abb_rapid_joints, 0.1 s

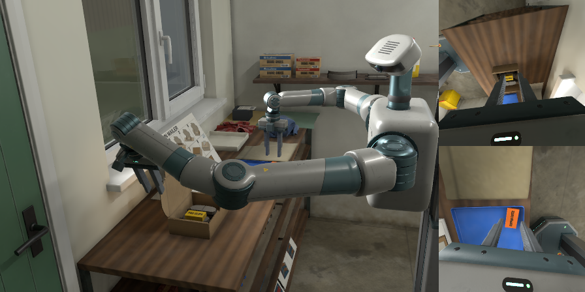R joints 75 73 -74 102 86 -92 -51, 541 -507 79, 0 0 -100, -98 18 0, 48. L joints 89 32 -62 53 97 -102 -67, 763 270 245, -1 -42 -91, 100 -2 0, 35. Torso joints 646. Base. Camera 167 1353 821, 31 -89 -34, -95 -31 -6
T_ROB_R: MoveAbsJ [74.7,72.6,-73.7,101.8,85.8,-92.2,-51.2], vmax, fine, tool0;
T_ROB_R: g_MoveTo 48.0;
T_ROB_L: MoveAbsJ [89.3,32.2,-62.4,52.7,96.9,-102.4,-67.1], vmax, fine, tool0;
T_ROB_L: g_MoveTo 34.8;
Set_torso [645.5];
Set_base [0.0,0.0,0.0];

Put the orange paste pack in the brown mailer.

T_ROB_R: MoveAbsJ [72.0,72.3,-74.6,101.7,84.4,-89.1,-51.2], vmax, fine, tool0;
T_ROB_R: g_MoveTo 48.3;
